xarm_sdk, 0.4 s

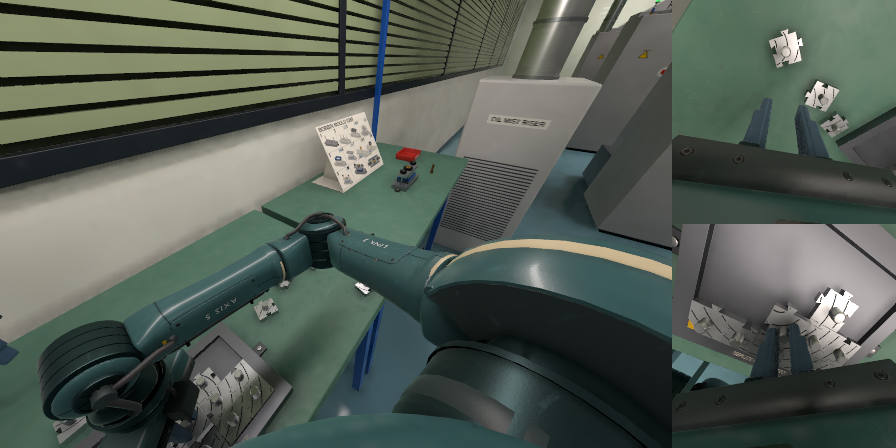R 311 58 56, 0 0 -100, 84 -54 0, 13. L 580 262 110, 0 0 -100, -64 -77 0, 28. Base. Camera 96 -56 495, 62 -52 -59, -64 -77 0
right.set_servo_cartesian([311.2, 58.1, 56.1, 179.9, 0.2, 57.4])
right.set_gripper_position(104)
left.set_servo_cartesian([580.0, 262.3, 110.1, 179.9, -0.1, -39.5])
left.set_gripper_position(219)
base.move(0.0, 0.0, 0.0)

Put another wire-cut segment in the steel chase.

right.set_servo_cartesian([311.5, 58.0, 48.6, 180.1, 0.3, 57.4])
right.set_gripper_position(3)
left.set_servo_cartesian([580.1, 262.1, 110.3, 179.9, -0.1, -39.5])
base.move(-0.2, 0.1, 0.0)
